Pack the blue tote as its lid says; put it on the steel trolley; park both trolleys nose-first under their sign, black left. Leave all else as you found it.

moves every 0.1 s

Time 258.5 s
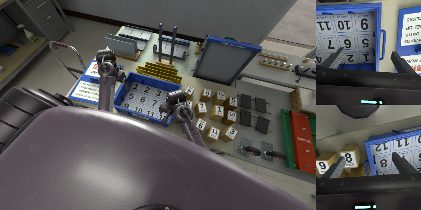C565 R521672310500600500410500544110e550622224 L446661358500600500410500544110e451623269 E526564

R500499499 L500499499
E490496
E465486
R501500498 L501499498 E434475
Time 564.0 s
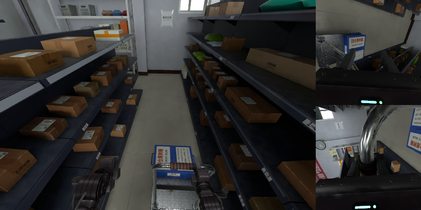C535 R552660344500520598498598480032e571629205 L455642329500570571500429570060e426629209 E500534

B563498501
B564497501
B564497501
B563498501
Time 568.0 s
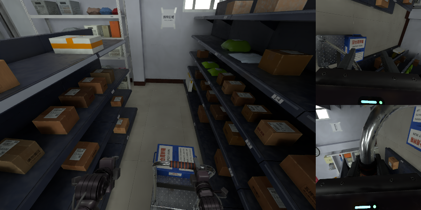C535 R552660344500520598498598480032e571629205 L455643329500570571500429570060e426629209 E500534

B563494500
B564494500
B563494499
B562494499
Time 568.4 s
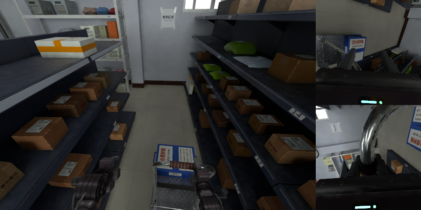C535 R552660344500520598498598480032e571629204 L455643328500570571500429570060e426629209 E500534

B560494500
B557495500
B555495499
B552495499
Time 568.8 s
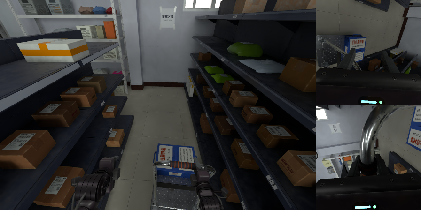C535 R552660344500520598498598480032e571629204 L455643328500571571500429571060e426629208 E500534

B548495499
B544496500
B540496500
R500499499 B536497500
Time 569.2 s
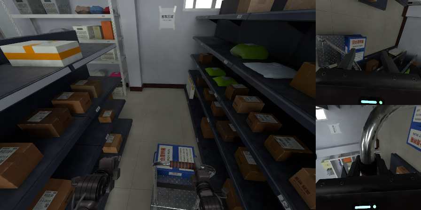C535 R552660344500520598498598480032e571629204 L455643328500571571500429571060e426629208 E500534

B531497499
B526498499
B521498500
B516499500
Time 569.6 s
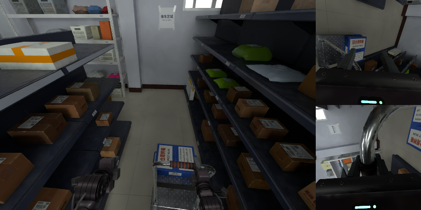C535 R552660344500520598498598480032e571629204 L455643328500571571500429571060e426629208 E500534

B510499500
hold
hold
hold
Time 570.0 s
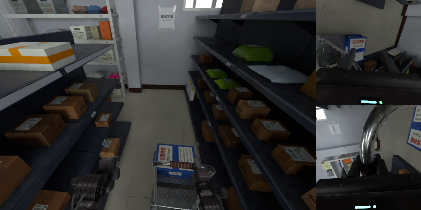C535 R552660344500519598498598481032e571629204 L455643328500570571500429570060e426629208 E500534

hold
hold
hold
hold
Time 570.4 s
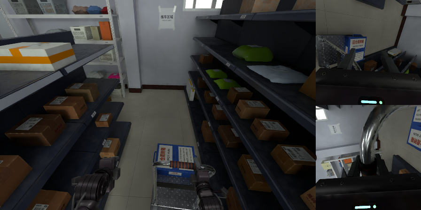C535 R552660344500519598498598481032e571629205 L455643328500570571500429570060e426629209 E500534

hold
hold
B504500500
B510499500
B517498500
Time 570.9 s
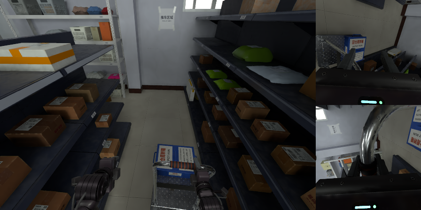C535 R552660345500520598498598480032e571629206 L455642329500570571500429570060e426629210 E500534

B522497500
B528497500
B533496499
B537496499
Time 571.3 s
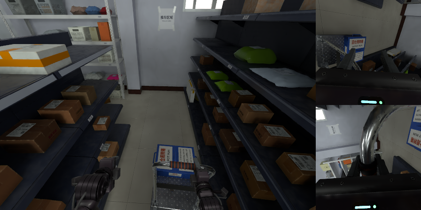C535 R552660344500520598498598480032e571629205 L455642329500570571500429570060e426629209 E500534

B541495499
B546495500
B550494499
B554494499
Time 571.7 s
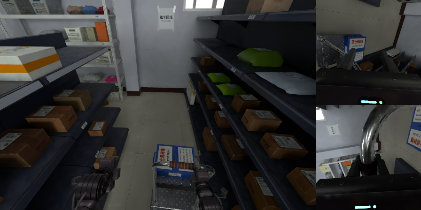C535 R551660344500520598498598480032e571629205 L455642329500570571500429570060e426629209 E500534

B557493499
B559493499
B560493499
B562493499
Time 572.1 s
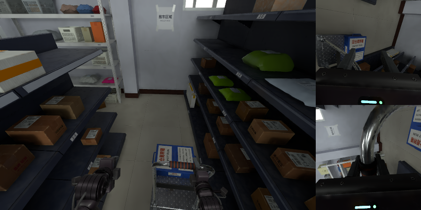C535 R551660344499520598498598480032e571629205 L455643329500570571500429570060e426629209 E500534

B563493499
B564493499
B563493499
B563493499
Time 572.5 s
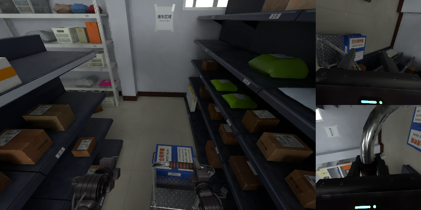C535 R551660344499519598498598481032e572629205 L455643328500570571500429571060e426629209 E500534

B561493499
B560493499
B557493499
B555494500
